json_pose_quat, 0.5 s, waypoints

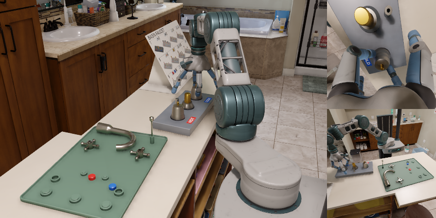R 392 -555 70, 0 0 -100, 39 -92 0, 47, tips 0 -33 156, 97 0 156, 0 33 156, -97 0 156. Base. Camera 83 696 589, 31 -85 -43, -94 -34 -1
{"arm": {"position": [0.392, -0.555, 0.070], "rotation": [0.001, -0.980, -0.197, 0.001], "gripper": 0.047, "thumb": [0.000, -0.033, 0.156], "index": [0.097, 0.000, 0.156], "middle": [0.000, 0.033, 0.156], "ring": [-0.097, 0.000, 0.156]}, "base": [0.000, 0.000, 0.000]}

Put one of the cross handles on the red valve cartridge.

{"arm": {"position": [0.394, -0.550, 0.097], "gripper": 0.055, "thumb": [0.000, -0.037, 0.157], "index": [0.121, 0.000, 0.140], "middle": [0.000, 0.037, 0.157], "ring": [-0.122, 0.000, 0.140]}, "base": [0.000, 0.000, 0.001]}
